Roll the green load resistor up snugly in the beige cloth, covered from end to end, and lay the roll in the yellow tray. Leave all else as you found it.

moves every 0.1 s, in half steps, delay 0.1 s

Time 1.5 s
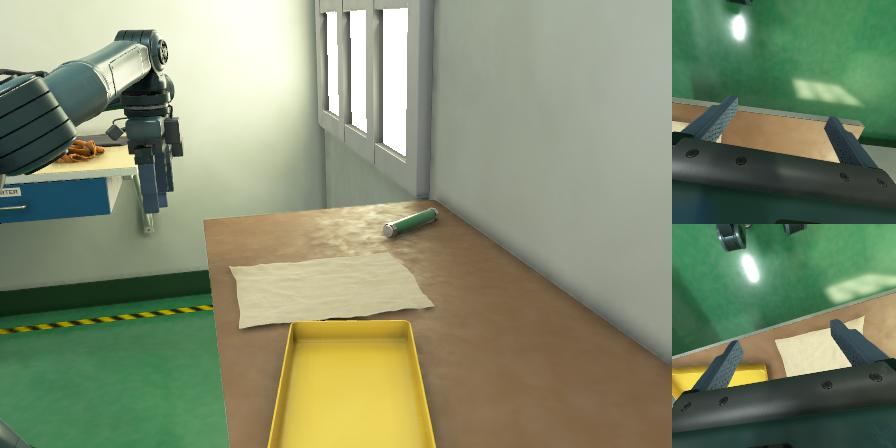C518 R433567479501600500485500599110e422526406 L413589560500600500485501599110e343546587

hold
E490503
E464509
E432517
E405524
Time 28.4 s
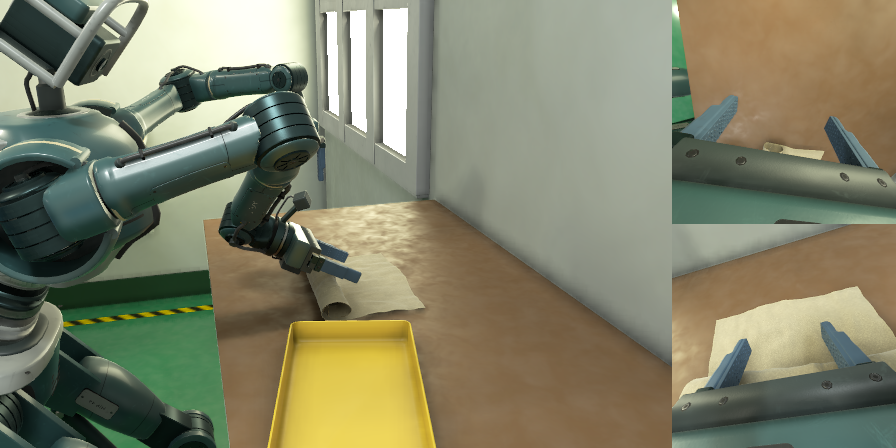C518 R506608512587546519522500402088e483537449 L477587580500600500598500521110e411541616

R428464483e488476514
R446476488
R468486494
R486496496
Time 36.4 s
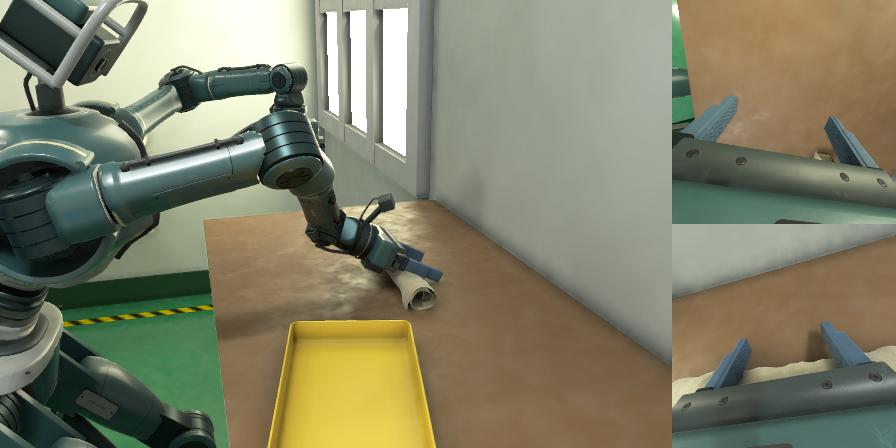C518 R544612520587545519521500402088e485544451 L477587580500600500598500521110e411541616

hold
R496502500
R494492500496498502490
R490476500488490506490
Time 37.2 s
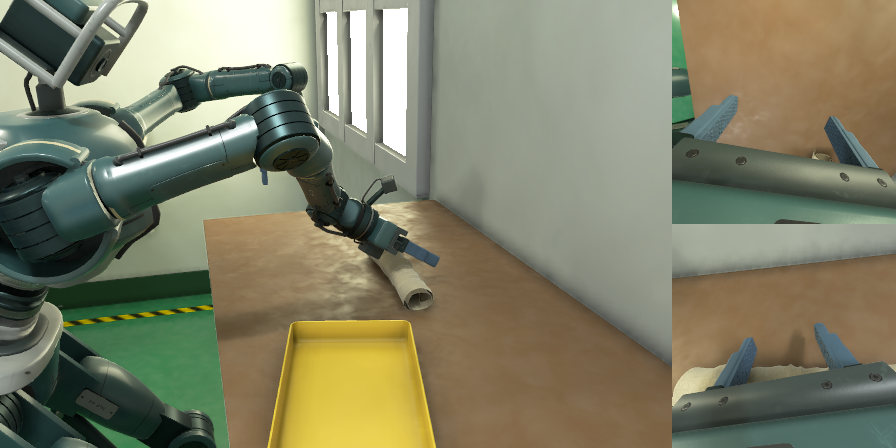C518 R541606520580556522535486407073e484536446 L477587580500600500598500521110e411541616

R484480494454456524500
R482484494458454524500
R480488494464450524500
R480490492470446522500
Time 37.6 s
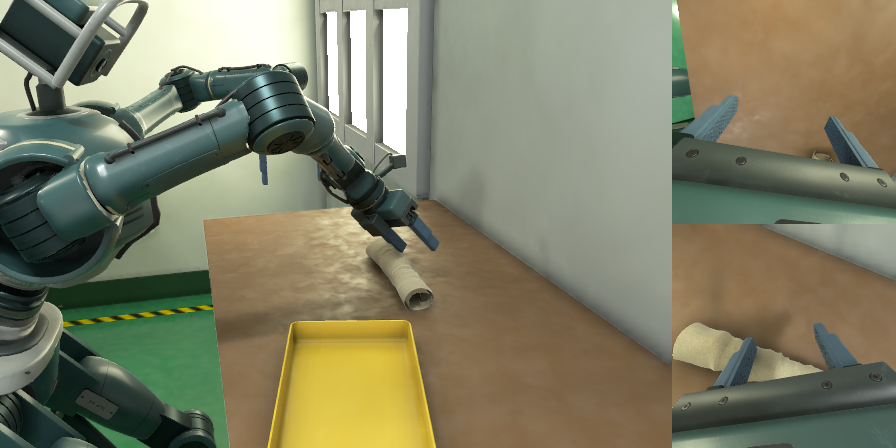C518 R537602519557579523570468436073e482529441 L477587580500600500598500521110e411541616

R478494490476442522500
R476496490478440524500
R478494488480440524500
R478492488480440522500
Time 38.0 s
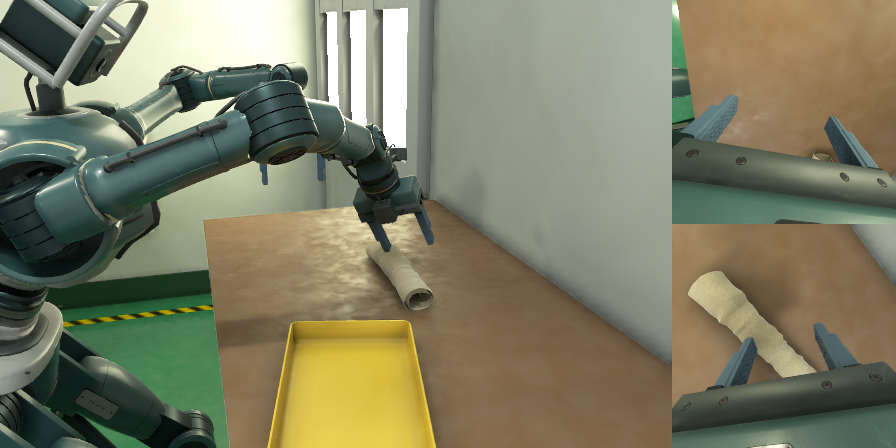C518 R532600516531591526594474478073e484534436 L477587580500600500598500521110e411541616

R480494488482442520500
R482496492486454516500
R488498494490470512500
R494498496496484506500
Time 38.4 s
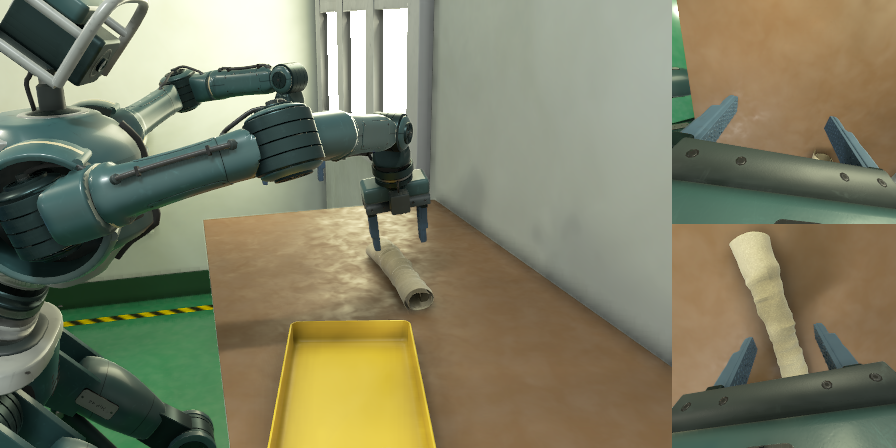C518 R529599514510597523598486514073e485538437 L477587580500600500598500521110e411541616

hold
hold
hold
R502512500
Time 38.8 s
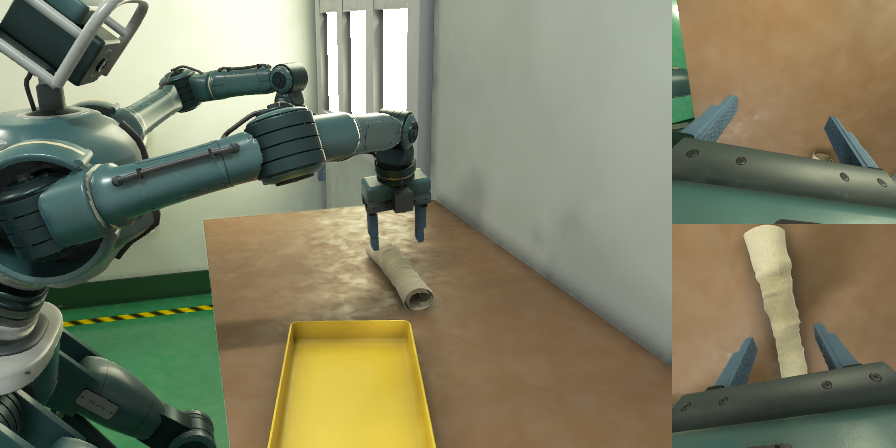C518 R528599514506597522597490521073e486539438 L477587580500600500598500521110e411541616

R502528498500502500494
R502544500
R504552504
R504554508
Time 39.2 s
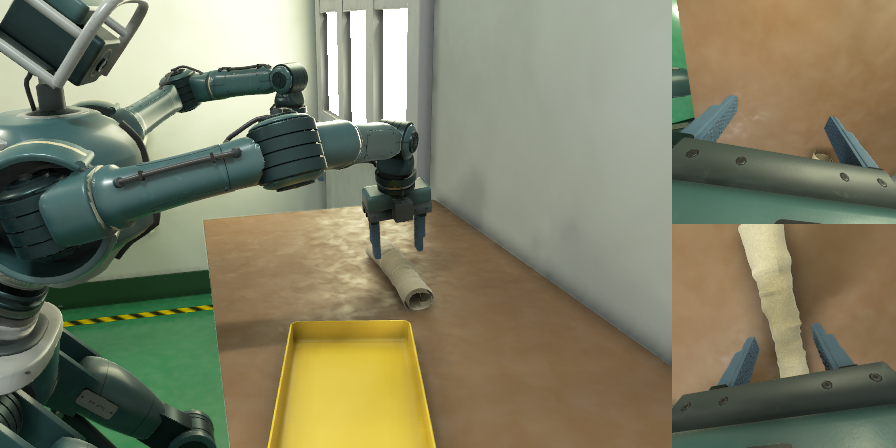C518 R528606514506597522597490521067e487543439 L477587580500600500598500521110e411541616

R502548510
R502532508
R502520504
hold
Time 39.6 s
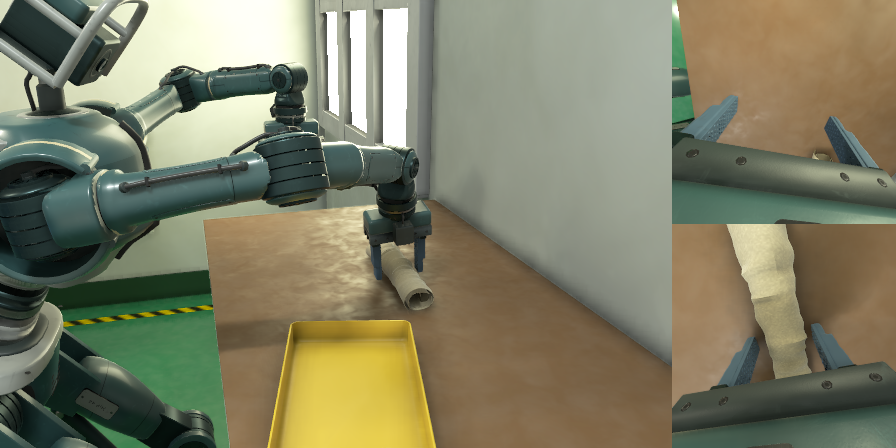C518 R529614515506597522597490521067e487547441 L477587580500600500598500521110e411541616

hold
R500500500500500500460
R500500500500500500460
R500500500500500500460
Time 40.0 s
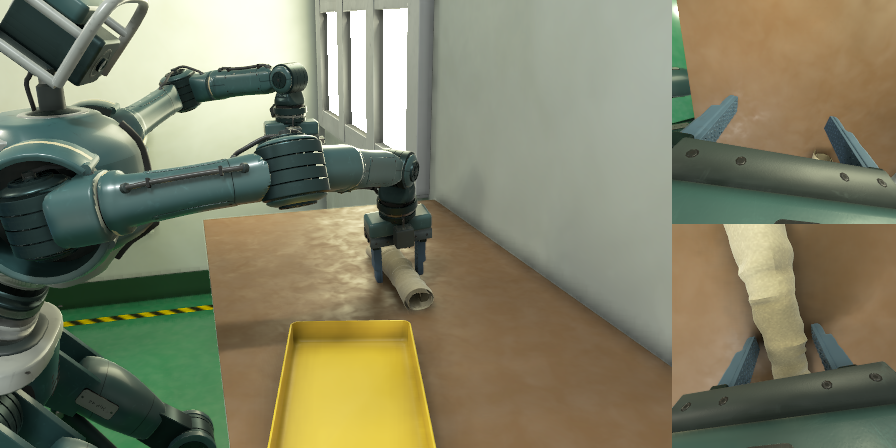C518 R529615516506597522597490520058e487548441 L477587580500600500598500521110e411541616

R498500500500500500460
R498500500500500500460
R500500500500500500490
R502500500500500500490
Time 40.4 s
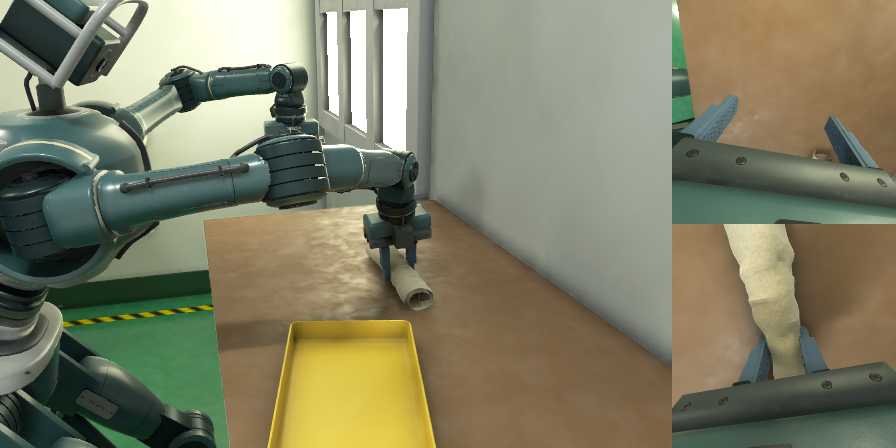C518 R529615516506597522597489520034e487548441 L477587580500600500598500521110e411541616

R500500500500500500490
R500500500500500500490
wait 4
R500488498
R498474492
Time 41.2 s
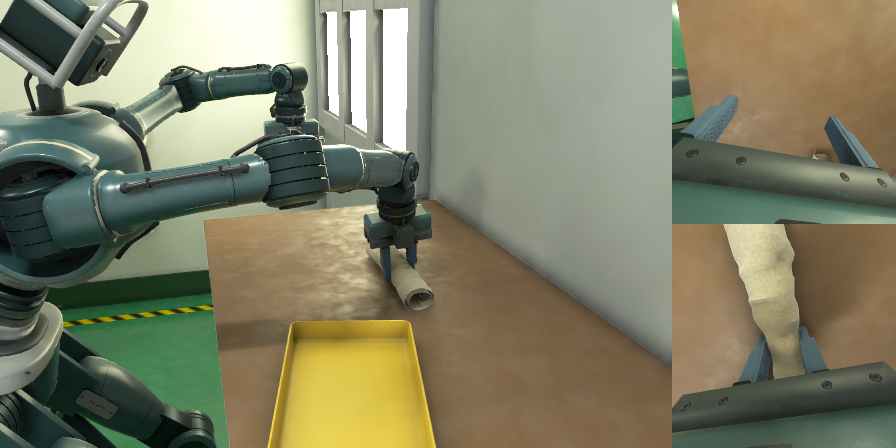C518 R529615516506597522597490520033e487548441 L477587580500600500598500521110e411541616

R496448480500502500500
R494428464
R488432440500502500500e490450438
R485448420500504500500
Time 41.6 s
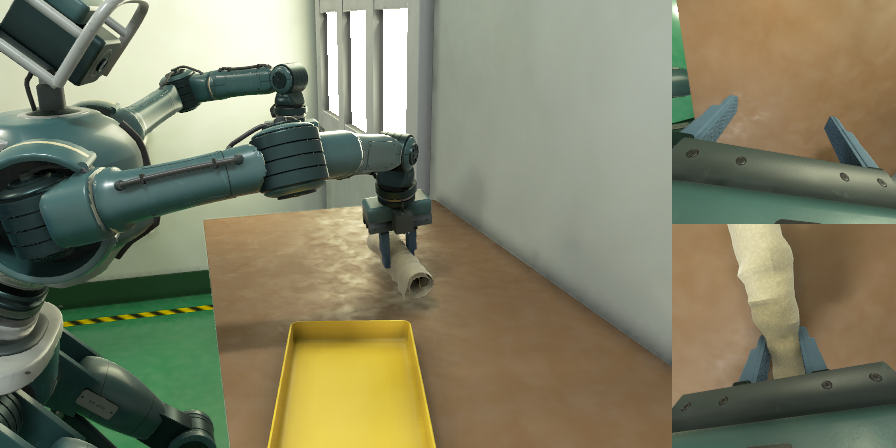C518 R528606511506597522597489520033e487542436 L477587580500600500598500521110e411541616

R485470404500508500500
R485488392500508502500
R485494388500508502500
R483496390498508500500
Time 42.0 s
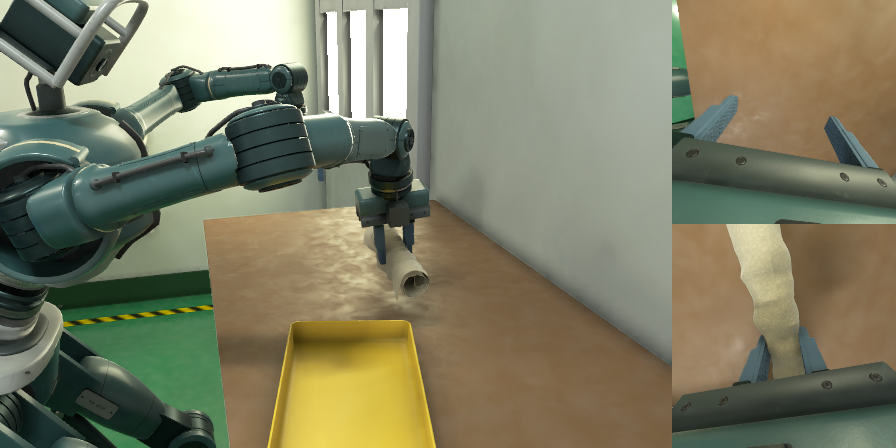C518 R524598488507597522598489514033e481536409 L477587580500600500598500521110e411541616

R483496388498508500500
R483496388500508502500e453502410
R485494390500508500500e449504416
R483494390500508500500e445512420
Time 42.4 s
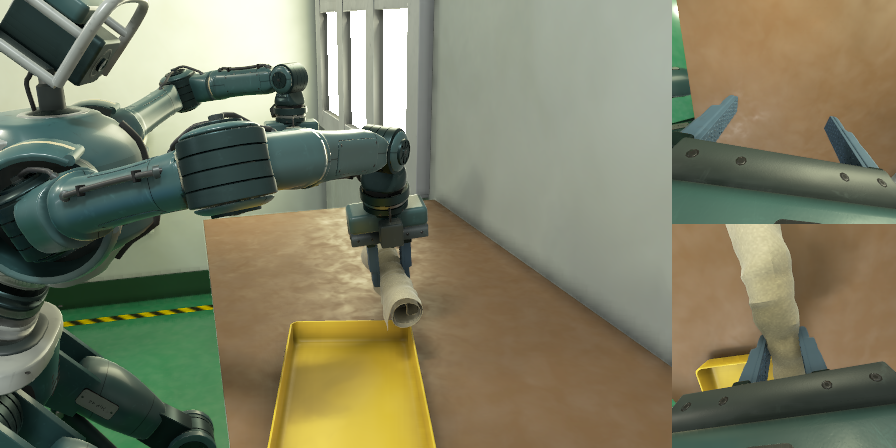C518 R521598466509597521599489509033e474536394 L477587580500600500598500521110e411541616

R483496390500508500500
R483496390498508500500
R485494388498508500500
R485498390500506502500
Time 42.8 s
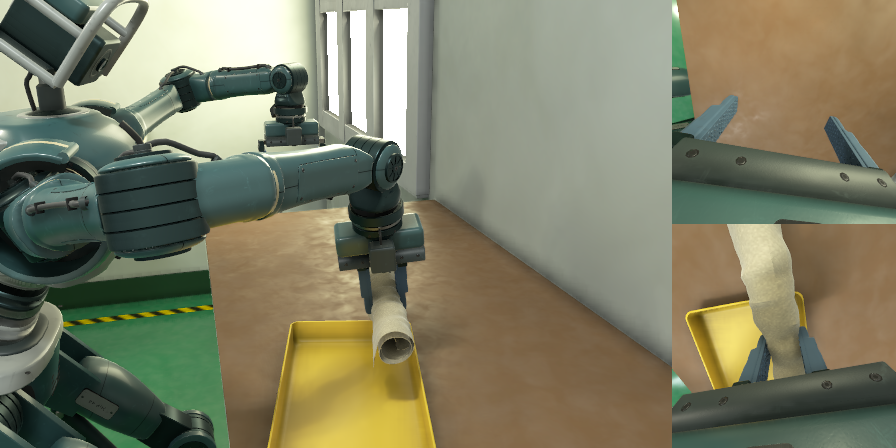C518 R517597442510597520599489503034e460540376 L477587580500600500598500521110e411541616

R487510398500504502500
R489520410498504500500
R493526434
R496526460500502500500
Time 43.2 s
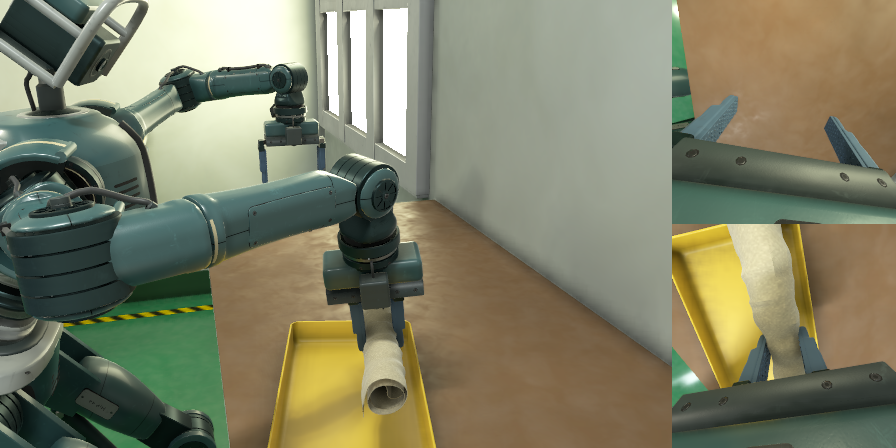C518 R514599419511597520599489499033e447548365 L477587580500600500598500521110e411541616

R498516482
hold
R500498500
hold
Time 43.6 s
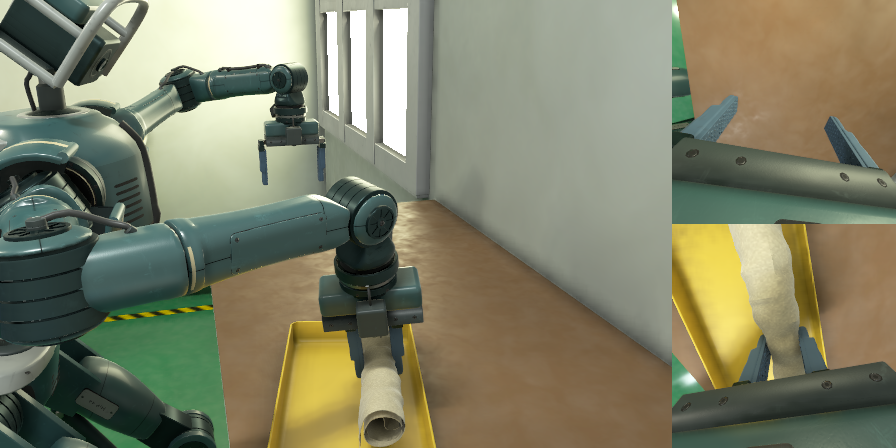C518 R513603414511597520599489498033e444551363 L477587580500600500598500521110e411541616

hold
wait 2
R498508502
R496520502
R488530502
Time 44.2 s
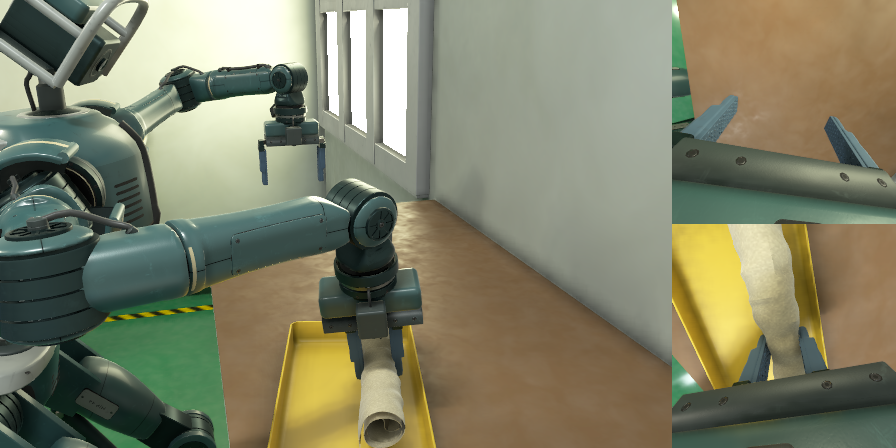C518 R513605414511597520599489498033e444551363 L477587580500600500598500521110e411541616

R480532502
R474528500
R472522500
R472516502
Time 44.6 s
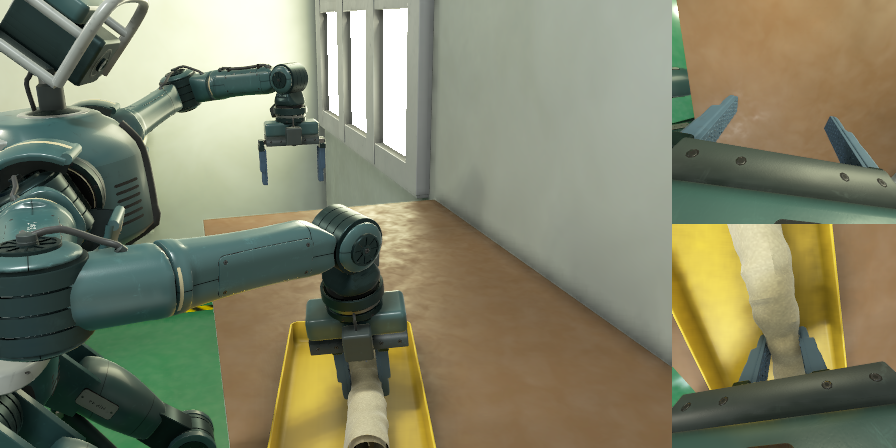C518 R509611414511597520599489498033e441554362 L477587580500600500598500521110e411541616

R474512502
R482508500
R492508500500500500526
R496504500
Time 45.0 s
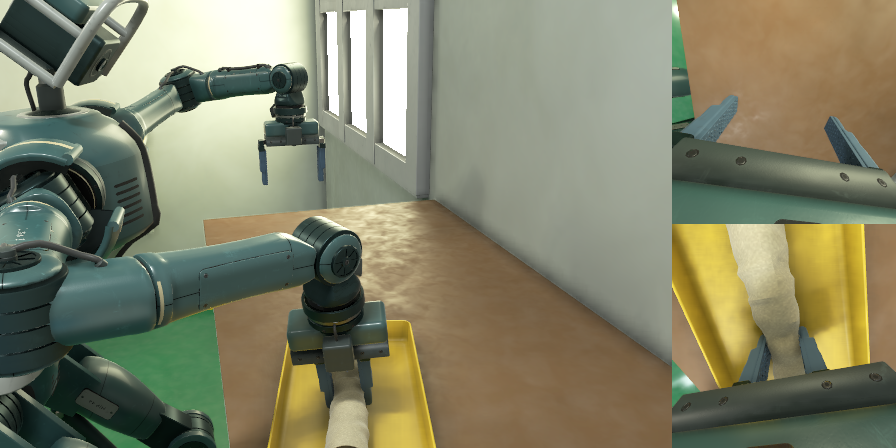C518 R504614414511597520599489498033e437556360 L477587580500600500598500521110e411541616

hold
hold
hold
hold
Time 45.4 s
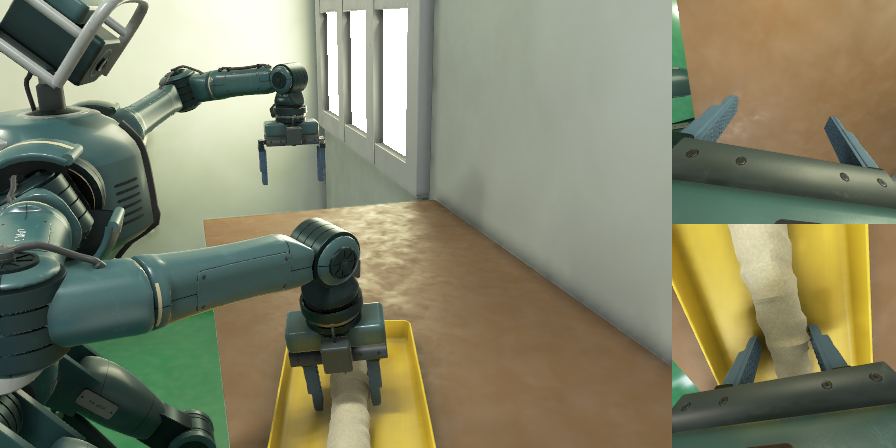C518 R504615414511597520599489498059e437556360 L477587580500600500598500521110e411541616

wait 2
R500490498
R498476496
R496458492
R494442490500500500540
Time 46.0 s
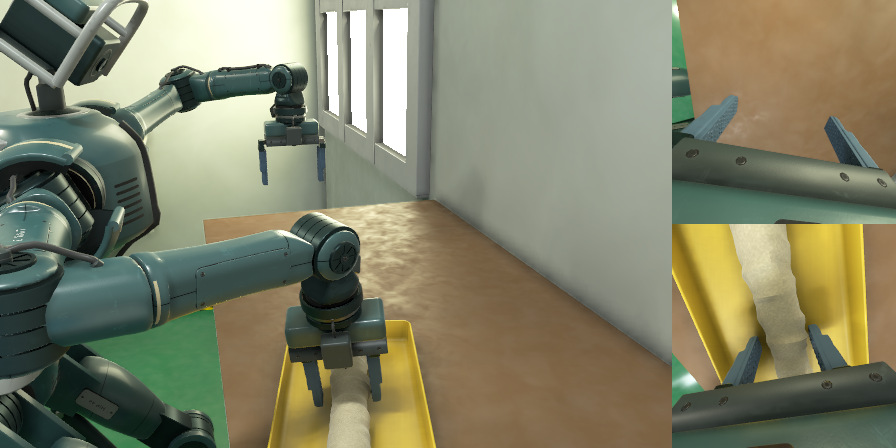C518 R504612414511597520599489498059e437556360 L477587580500600500598500521110e411541616

R496428492500500500540
R498420494500500500540
R498414496500500500540
R498416496
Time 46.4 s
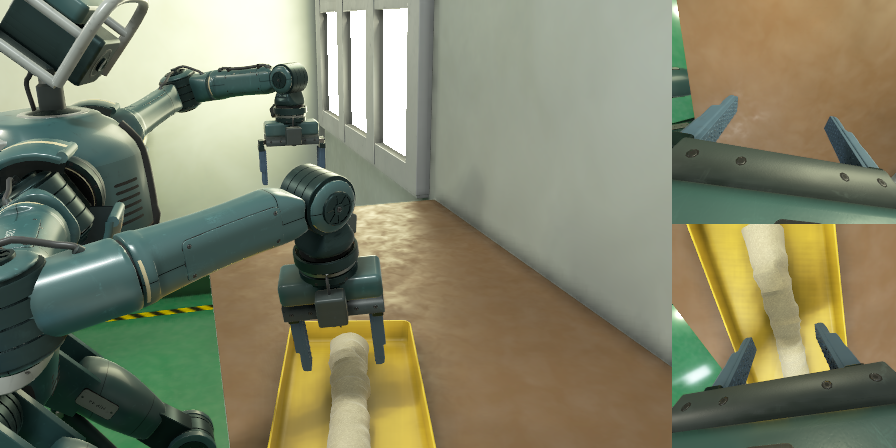C518 R503597412511597520599489498079e435555359 L477587580500600500598500521110e411541616

R498432498e510476508
R500454498
R500476498
hold
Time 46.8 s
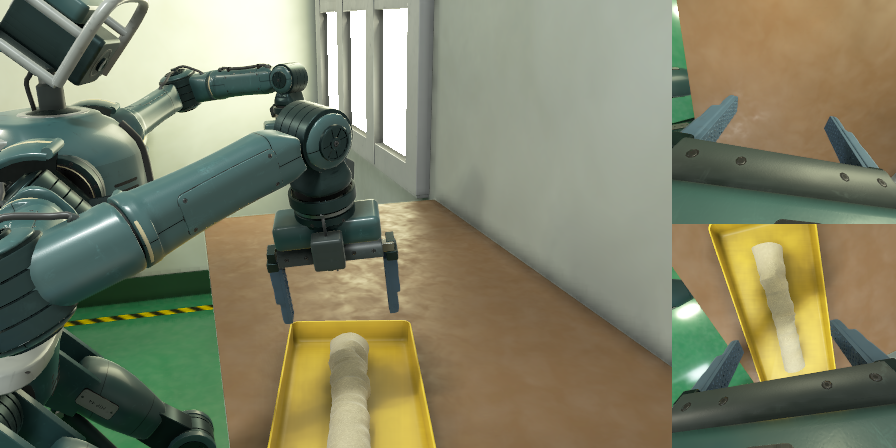C518 R502582411511597520599489498110e437551360 L477587580500600500598500521110e411541616

hold
hold
hold
hold
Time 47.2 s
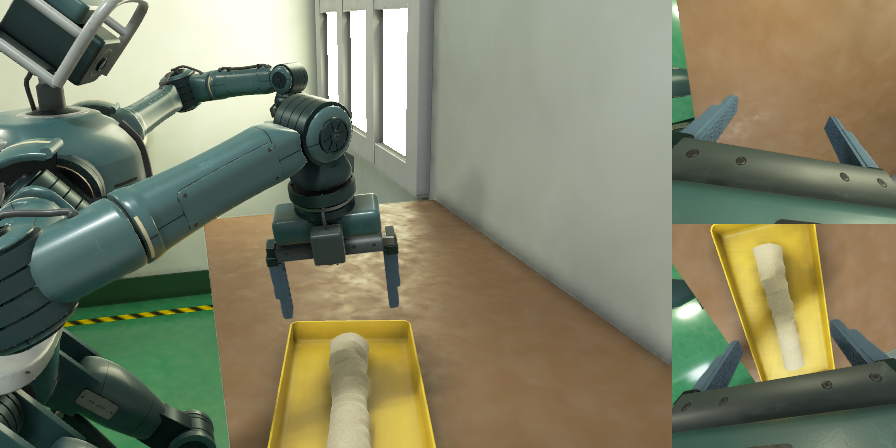C518 R502581411511597520599489498110e437551360 L477587580500600500598500521110e411541616

hold
hold
hold
hold
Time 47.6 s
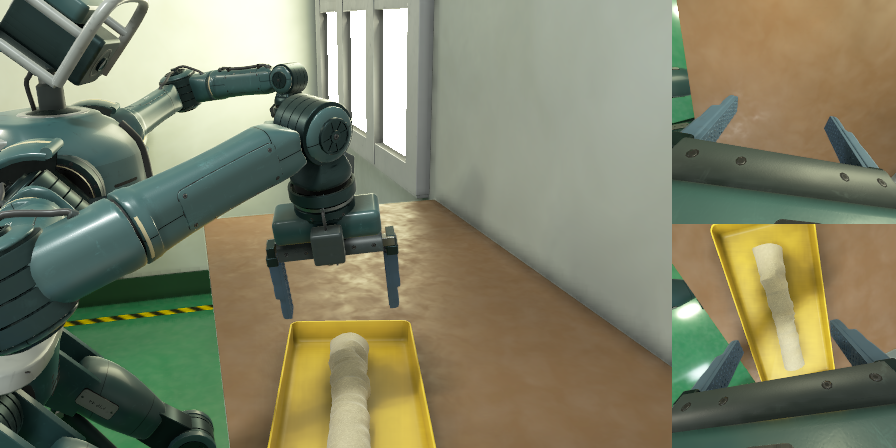C518 R502581411511597520599489498110e437551360 L477587580500600500598500521110e411541616

done
